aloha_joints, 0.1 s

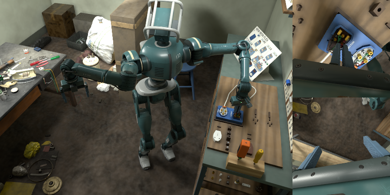R joints 113 13 70 107 64 97 55, 164 -571 345, 0 0 -100, 0 100 0, 110. L joints 99 78 -118 110 -96 71 16, 386 395 84, 1 0 -100, -29 -96 -1, 7. Torso joints 432. Base. Camera 1193 -546 1253, -68 25 -69, 35 94 0
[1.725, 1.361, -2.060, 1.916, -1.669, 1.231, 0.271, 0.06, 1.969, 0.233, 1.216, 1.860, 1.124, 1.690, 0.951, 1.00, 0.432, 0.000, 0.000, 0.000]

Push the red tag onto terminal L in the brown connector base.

[1.713, 1.358, -2.064, 1.911, -1.674, 1.218, 0.271, 0.00, 1.968, 0.231, 1.215, 1.861, 1.124, 1.690, 0.952, 1.00, 0.432, 0.000, 0.000, 0.000]
